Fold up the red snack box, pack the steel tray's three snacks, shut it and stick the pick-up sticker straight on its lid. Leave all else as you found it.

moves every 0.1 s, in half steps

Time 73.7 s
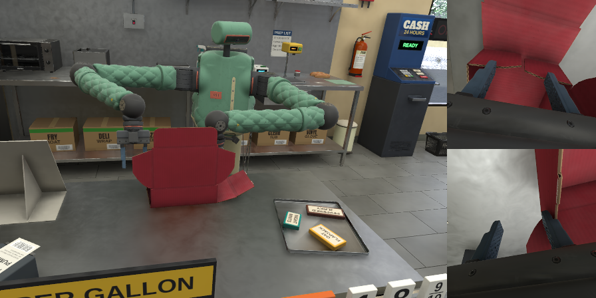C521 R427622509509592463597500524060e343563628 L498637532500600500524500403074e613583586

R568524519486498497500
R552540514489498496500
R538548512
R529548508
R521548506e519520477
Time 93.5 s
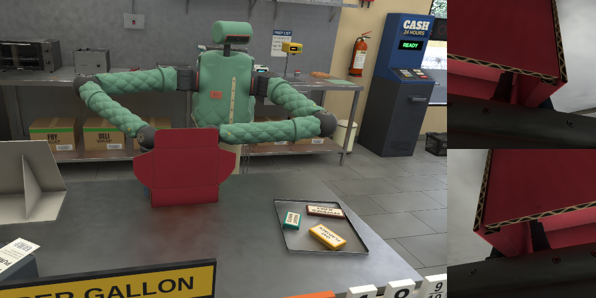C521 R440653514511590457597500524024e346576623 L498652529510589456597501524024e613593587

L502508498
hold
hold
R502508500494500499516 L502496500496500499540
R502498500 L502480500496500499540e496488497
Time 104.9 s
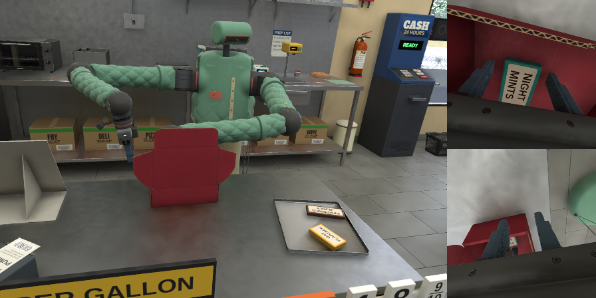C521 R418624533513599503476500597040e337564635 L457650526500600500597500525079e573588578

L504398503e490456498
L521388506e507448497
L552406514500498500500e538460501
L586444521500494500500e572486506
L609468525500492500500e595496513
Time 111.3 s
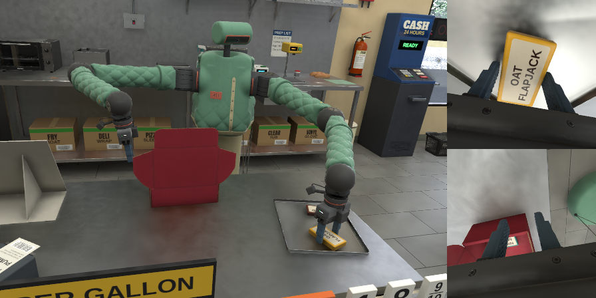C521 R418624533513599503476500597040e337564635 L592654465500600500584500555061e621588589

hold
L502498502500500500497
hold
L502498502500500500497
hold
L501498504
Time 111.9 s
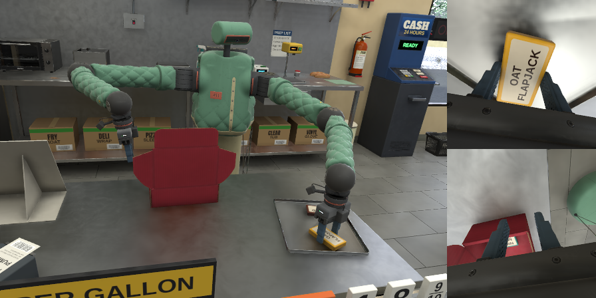C521 R418624533513599503476500597040e337564635 L592654465500600500584500555058e621588589

L501494504
L502480502
L502458502
L501426504
L496402511
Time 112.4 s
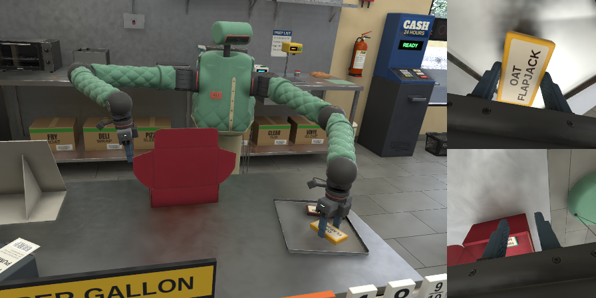C521 R418624533513599503476500597040e337564635 L592646465500600500584500555058e622584590

L479402535500502502500e508460502
L463418564500504500500
L449450586500506500500
L435480601500508500500
L433498605502508500500e540510524
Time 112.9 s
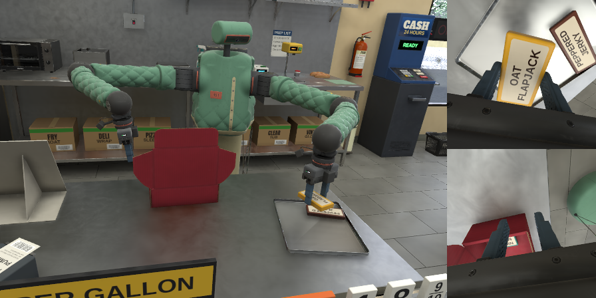C521 R418624533513599503476500597040e337564635 L580628482501600499586500551058e637577597

L432498607502506502500e531508518
L430496609502506502500e527508518
L429496610502508500500
L429496610502508500500
L429498610502508502500
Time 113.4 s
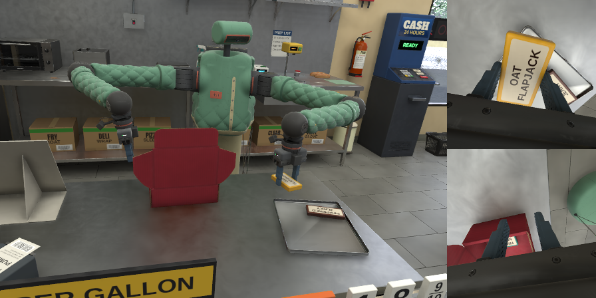C521 R418624533513599503476500597040e337564635 L561628511501600499589500545058e648578604

L427498610502508502500e504510503
L428496606502508500500e496504497
L424496599502508500500e486502489
L413498589502508500500
L396496565500508500500
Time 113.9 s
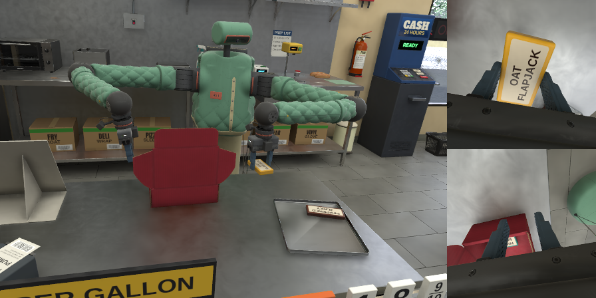C521 R418624533513599503476500597040e337565635 L540627537500600499592500538058e647578604

L385498535500508500500
L377498504502508500500e396508437
L377498482502508502500e386500437
L379496470500508502500
L383496465500508500500
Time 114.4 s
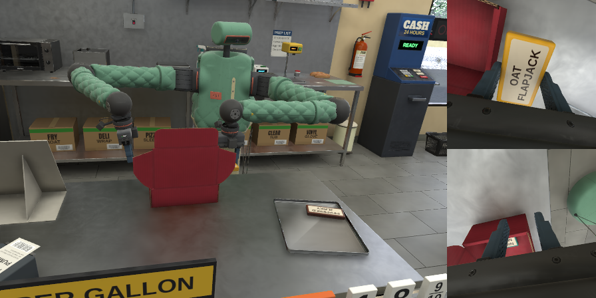C521 R418625533513599504476500597040e337565635 L507628537500600500595500531058e622577590

L386496459500508500500
L388504458498508502500e376504459
L409530466498506502500
L436558475
L470580486500502502500
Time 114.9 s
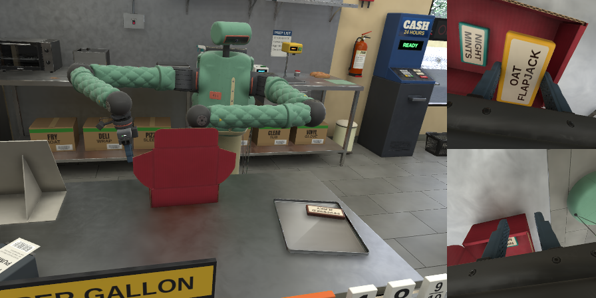C521 R418624533514599503476500597040e337564635 L481634527501600500597499526058e596580581

L493588496
L506574501e486544499
L504552503
L500532502
L502524502
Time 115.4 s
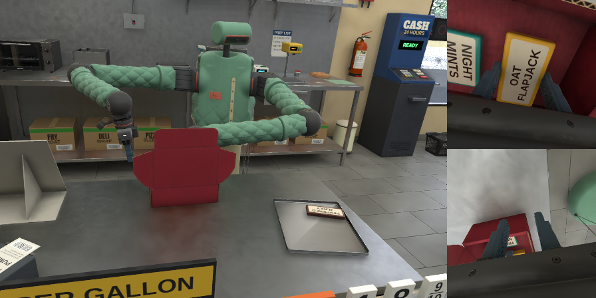C521 R418624533513599503476500597040e337564635 L479652526500600500597500525058e594590581

L502512502
hold
hold
L502500502500500500516
hold
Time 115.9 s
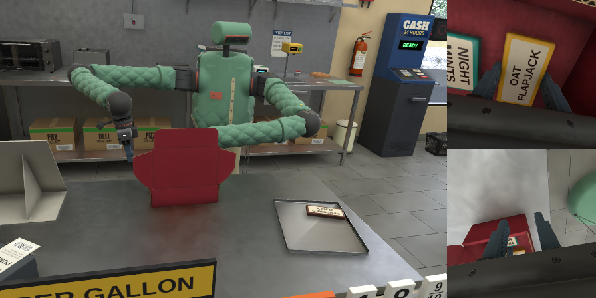C521 R418624533513599503476500597040e337564635 L479654526500600500597500525058e594591581

hold
hold
L504482501
L504460503
L502432502
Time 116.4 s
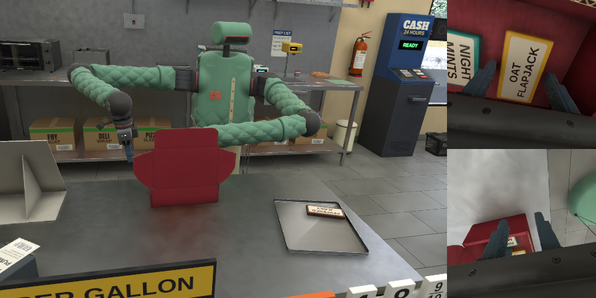C521 R418624533513599503476500597040e337564635 L479652526500600500597500525074e594589581

L502404502e491458496
L515392507498506500500e504446499
L541400518498516500500
L572436530500528500500
L598470540502538500500
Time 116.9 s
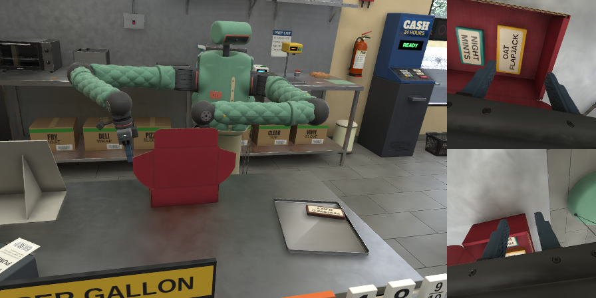C521 R418624533514599503476500597040e337564635 L485629529500600499599500517074e604577583

L614494543502544500500e598504531
L618502543500546500500
L619500540500548498500
L620502534500548498500
L620500523502548498500e592506551
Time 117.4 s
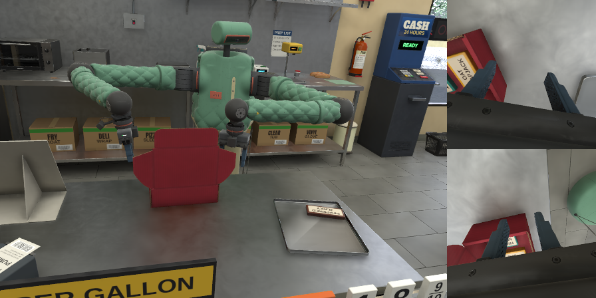C521 R418624533513599503476500597040e337564635 L518627540500600499595500470074e633578595

L622502510502548498500e584502551
L620502491500548500500e572504549
L617504474500548500500
L614506457500548498500
L608510446500548498500
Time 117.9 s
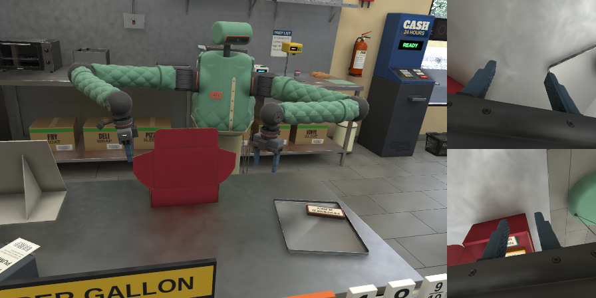C521 R418624533513599503476500597040e337564635 L548628538499600499575500434074e654579610

L605508441500546500500e524506521
L608508440500546500500e521502518
L606508439498548500500e514506513
L603510441498548500500e509508508
L606508437498548500500
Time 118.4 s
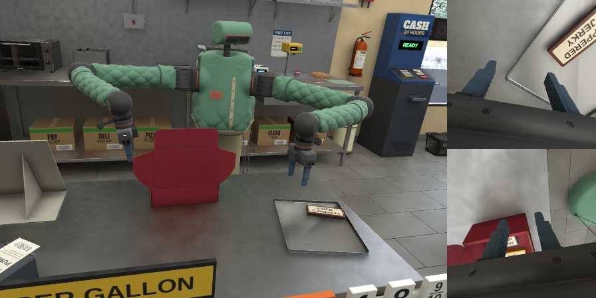C521 R418624533513599503476500597040e337564635 L577631521499600500540500408074e662579617

L606510439498546498500
L603508441498546498500
L597508444498544500500e490506490
L583506453498538500500e485500483
Re509504487 L560502465498528498500
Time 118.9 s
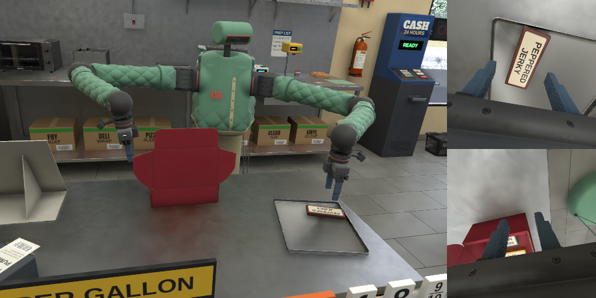C521 R418624533513599503476500597040e337565635 L607635504499600500495500400074e664579618

L532500480498516498500e483510484
L512496492498508500500
L502502502500502500500
hold
hold
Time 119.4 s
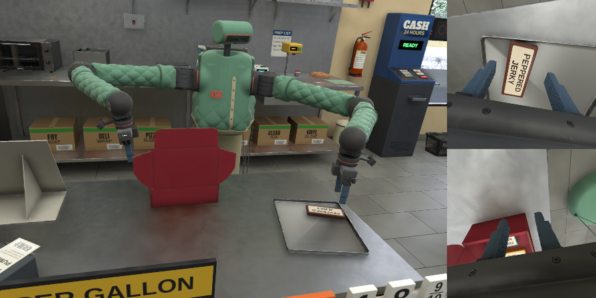C521 R418624533513599503476500597040e337564635 L611635501500600500487500401074e663580618

hold
hold
L496496501
hold
hold
hold
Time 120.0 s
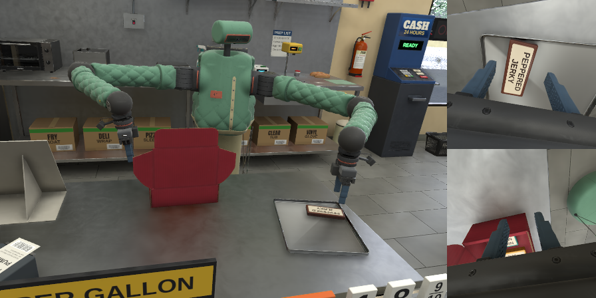C521 R418624533513599503476500597040e337564635 L610635501500600500487500401074e663580618

L489510504
L477524504
L464540505
L460550506
L468552506
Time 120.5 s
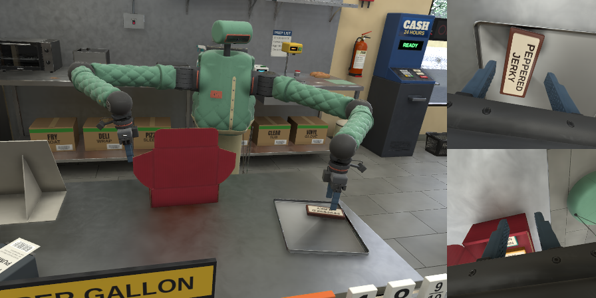C521 R418624533513599503476500597040e337564635 L605642502500600500487500401074e661584616

L481544502e479518482
L491540502
L498526502
L500512502
hold
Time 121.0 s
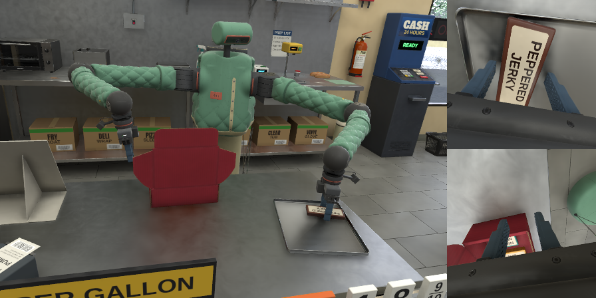C521 R418624533513599503476500597040e337565635 L601654502500600500487500401074e660587615

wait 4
L502498502
hold
L502496502
hold
hold
L500498502500500500497
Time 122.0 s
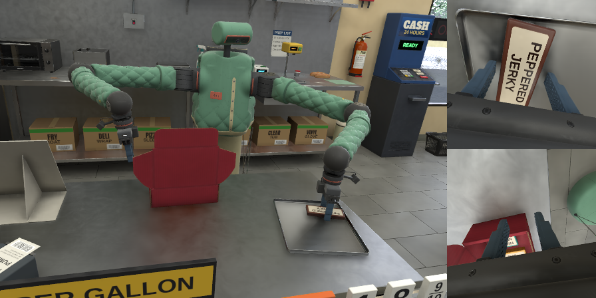C521 R418624533513599503476500597040e337565635 L601654502500600500487500401074e660587615

L500498502500500500496
hold
L502496502500500500497
hold
L500496502500500500497
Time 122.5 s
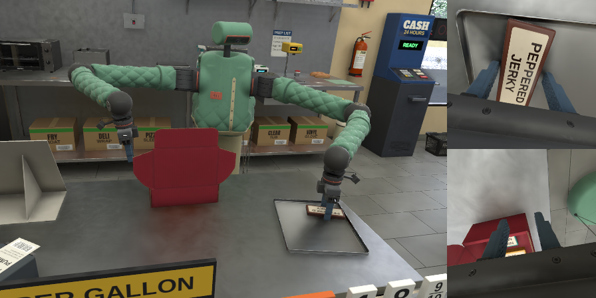C521 R418624533513599503476500597040e337565635 L601654502500600500487500401064e660587615

hold
L500496502500500500497
hold
L502498502500500500497
hold
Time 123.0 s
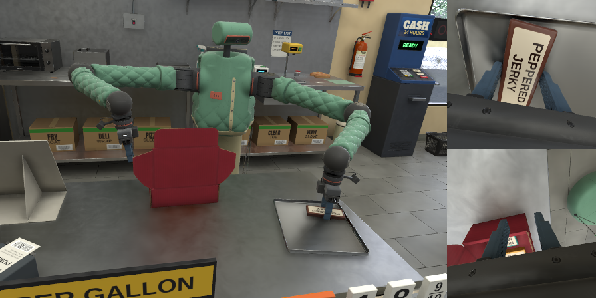C521 R418624533513599503476500597040e337565635 L601654502500600500487500401058e660587615

L500496502500500500497
L500496502
L500496502498500500497
hold
hold
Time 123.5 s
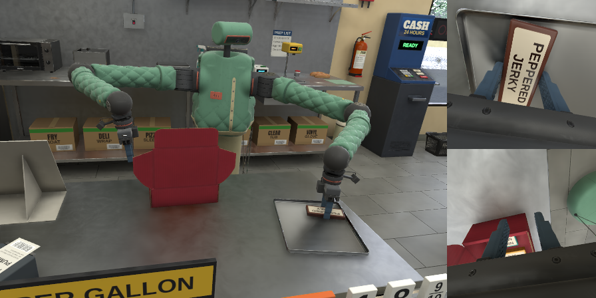C521 R418624533513599503476500597040e337565635 L601654502500600499487499401055e660587615

L500488502
L500472502
L500442502
L499412504
L483402515500498500500e490468490
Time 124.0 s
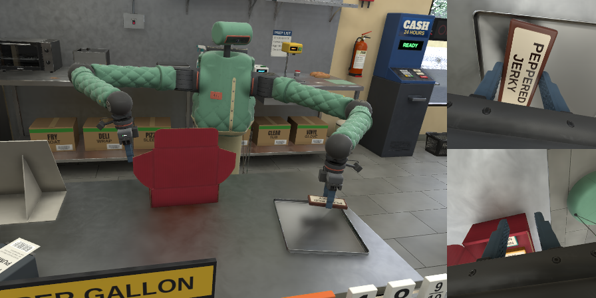C521 R418624533513599503476500597040e337565635 L601643502500600499487499401055e660583615

L455406534500496500500e490464488
Re511502486 L427436551500494500500
L408468565502492500500
L399484570502490500500
L396498573500490500500
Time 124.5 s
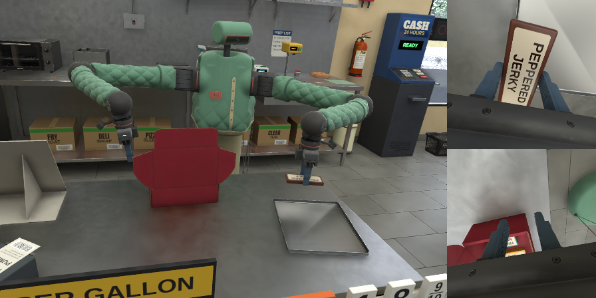C521 R418624533513599503476500597040e337564635 L578628517500600499495499400055e660577615

L392496573500490502500
L394494573502492502500e469504471
L396494571502492500500
L392494573500490500500
L392496564500490500500
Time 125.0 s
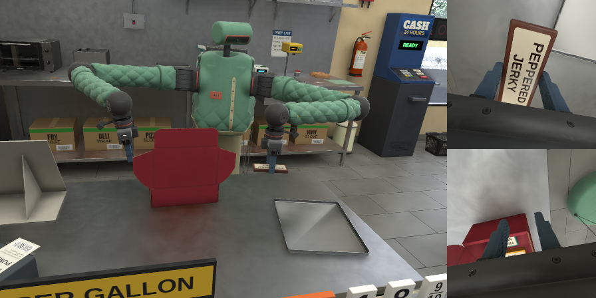C521 R418624533513599503476500597040e337564635 L549628536500600499504499400055e654578610

L386496553502490500500e433504448
L379496533502490502500e418498441
L378494511500490502500
L379496493500492500500
L377498482500492500500
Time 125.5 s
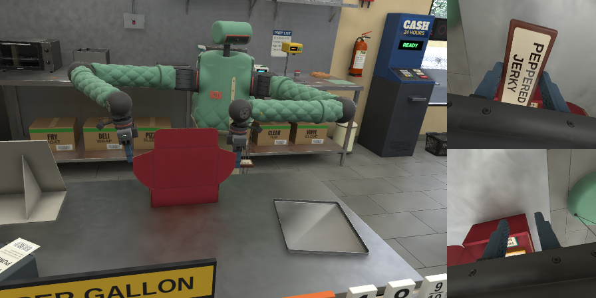C521 R418624533513599503476500597040e337564635 L519627540500600500512500401055e633577595

L379496472500490502500e381502442
L380496466500490502500
L383494465498492502500
L381496464498492502500
L389504464500490500500e374504467
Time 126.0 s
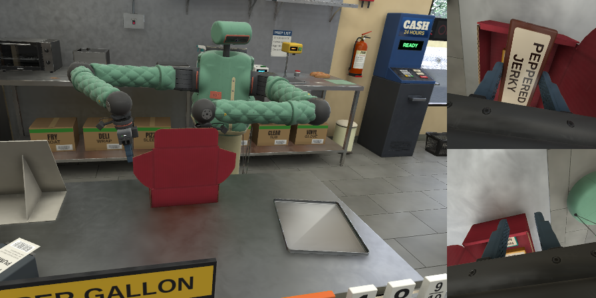C521 R418624533513599503476500597040e337563635 L486627531500600500520500402055e602577582

L397518465500492500500
L423542475498494502500
L462572488
L493580495
L504564499e485542501
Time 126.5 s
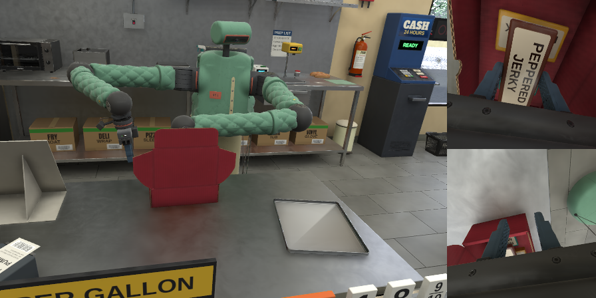C521 R418624533513599503476500597040e337563634 L469644525500600500525500403055e584584579

Re506510489 L504542503e486524499
L502528502
L502518502
hold
hold
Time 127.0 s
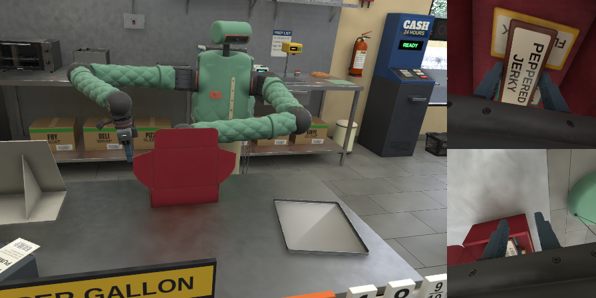C521 R418624533514599503476500597040e337564635 L468650525500600499525500403055e583587579

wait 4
L502498500
hold
hold
L504498503500500500522
hold
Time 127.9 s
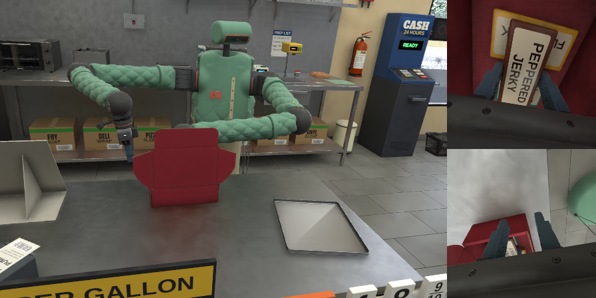C521 R418624533513599503476500597040e337564635 L469650525500600500525500403061e584587579

hold
hold
L502492502
L499472504
L500446508
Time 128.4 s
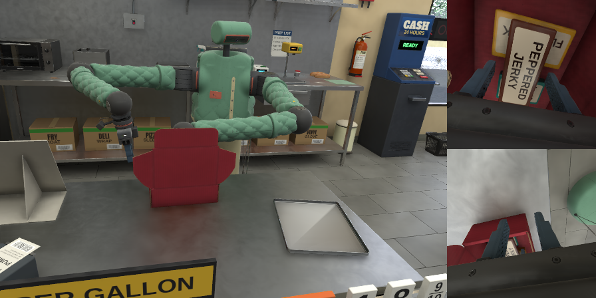C521 R418624533513599503476500597040e337564635 L469646525500600500525500403077e584587579

L500414512
R506496503e509506487 L503394515e493452496
R519498506 L507380516e494442499
R540502512 L516372513e498446500
R566508517 L520372512e500446502
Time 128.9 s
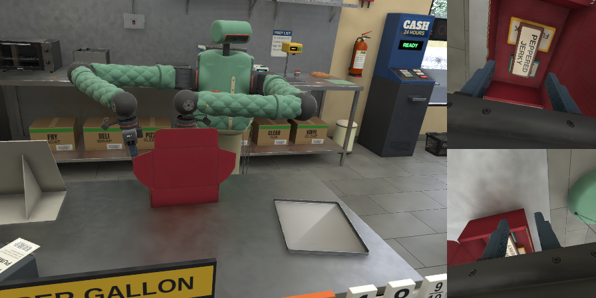C521 R424625534513599503476500597040e338563633 L470616528500600499525500403077e586572579

R585514523500498500500 L523374509e499444504
R593516524 L523372509e499444506
R589510524 L523372507e493446505
R566508519 L528382491e493448507
R544504513 L535394468
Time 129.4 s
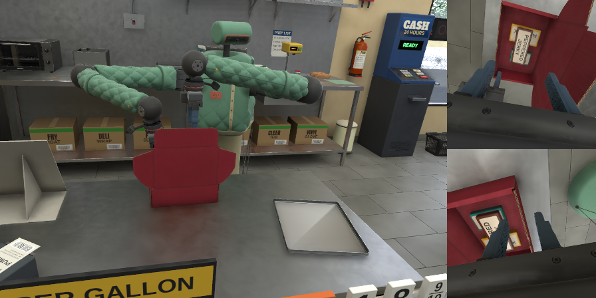C521 R444629539513599504475500597040e345564625 L476586528500600500525500403077e589555581

R523500507 L543424437
L547454417
L541472425
L528482450
R501496504 L517488477
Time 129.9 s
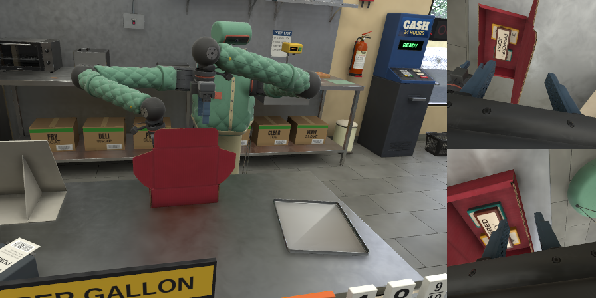C521 R446630540514599504475500597040e346564624 L486574511500600500525500403077e587550582

hold
L504496503
hold
R502500500 L502502500500500500464
R502508500 L502516500e485510495
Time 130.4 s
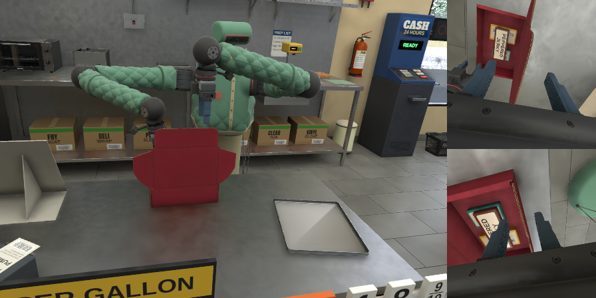C521 R446630540514599504475500597040e346564624 L487574510500600500525500403064e587549582

R502518502 L502530500
R502530502 L504542499502500500500
R502538502 L504552499
R502542500 L503556496504500501500
R502540500e511522486 L502554498
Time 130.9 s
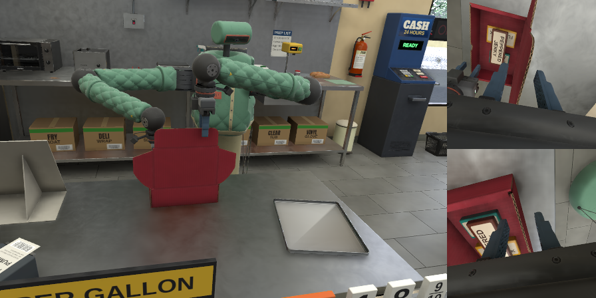C521 R446640540514599504475500597040e346568623 L487588508500600502525502403041e588556581

R502532502e511512488 L502546500502498502500
R502520502e511512488 L504530501
R502508502 L504516503
R502498502 L502500502
hold
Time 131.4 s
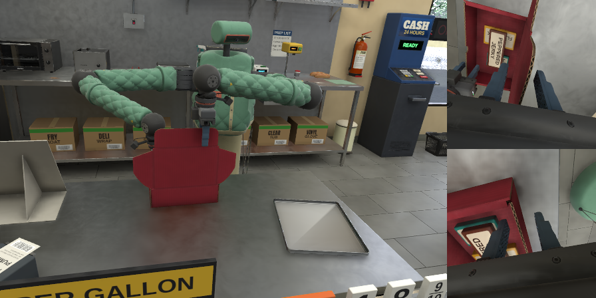C521 R446644540514599504475500597040e347570623 L487594508499600503526503403041e589560581

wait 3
L502496502
hold
hold
R502496502500500500460 L502496502500500500460
hold
hold
